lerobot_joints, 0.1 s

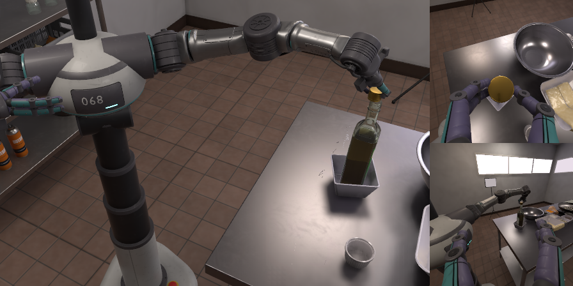R joints 142 31 35 78 40 -89 -9, 318 -69 497, -36 93 -11, 93 37 5, 83, tips 0 -50 96, 8 49 97, -8 49 97. L joints 127 63 46 39 71 89 -11, 274 617 324, -20 57 -79, 94 34 0, 26, tips 0 19 95, 8 -19 96, -8 -19 96. Torso joints 487. Camera 919 36 863, -72 21 -66, 29 96 -1
{"right_j1.pos": 142.1, "right_j2.pos": 30.9, "right_j3.pos": 35.1, "right_j4.pos": 77.5, "right_j5.pos": 40.2, "right_j6.pos": -88.6, "right_j7.pos": -9.3, "right_grip.pos": 100, "right_thumb_x.pos": 0.0, "right_thumb_y.pos": -49.8, "right_thumb_z.pos": 96.1, "right_index_x.pos": 7.6, "right_index_y.pos": 49.0, "right_index_z.pos": 96.9, "right_middle_x.pos": -7.6, "right_middle_y.pos": 49.0, "right_middle_z.pos": 96.9, "left_j1.pos": 127.1, "left_j2.pos": 63.0, "left_j3.pos": 45.6, "left_j4.pos": 38.8, "left_j5.pos": 71.2, "left_j6.pos": 88.8, "left_j7.pos": -11.2, "left_grip.pos": 31, "left_thumb_x.pos": 0.0, "left_thumb_y.pos": 18.6, "left_thumb_z.pos": 95.3, "left_index_x.pos": 7.6, "left_index_y.pos": -18.5, "left_index_z.pos": 96.3, "left_middle_x.pos": -7.6, "left_middle_y.pos": -18.5, "left_middle_z.pos": 96.5, "t1.pos": 486.6}

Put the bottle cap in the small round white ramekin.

{"right_j1.pos": 142.2, "right_j2.pos": 31.0, "right_j3.pos": 35.1, "right_j4.pos": 77.6, "right_j5.pos": 40.2, "right_j6.pos": -88.5, "right_j7.pos": -9.3, "right_grip.pos": 100, "right_thumb_x.pos": 0.0, "right_thumb_y.pos": -49.8, "right_thumb_z.pos": 96.1, "right_index_x.pos": 7.6, "right_index_y.pos": 49.0, "right_index_z.pos": 96.9, "right_middle_x.pos": -7.6, "right_middle_y.pos": 49.0, "right_middle_z.pos": 96.9, "left_j1.pos": 130.6, "left_j2.pos": 63.7, "left_j3.pos": 45.4, "left_j4.pos": 42.3, "left_j5.pos": 69.7, "left_j6.pos": 88.7, "left_j7.pos": -13.6, "left_grip.pos": 13, "left_thumb_x.pos": 0.0, "left_thumb_y.pos": 1.2, "left_thumb_z.pos": 88.6, "left_index_x.pos": 7.6, "left_index_y.pos": -3.7, "left_index_z.pos": 91.5, "left_middle_x.pos": -7.6, "left_middle_y.pos": -4.9, "left_middle_z.pos": 92.4, "t1.pos": 486.6}
